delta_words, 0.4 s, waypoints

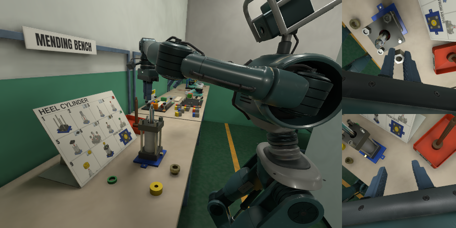R 14 121 940, -54 77 -33, -52 0 86, 49. L -97 151 717, 0 100 -1, -57 1 82, 17. Base. Camera 430, 2 30 95, 100 -5 0

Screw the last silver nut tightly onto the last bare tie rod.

R right 0 tipaway 0 L left 2 down 38 away 6 ccw 6 close 17 B500500500
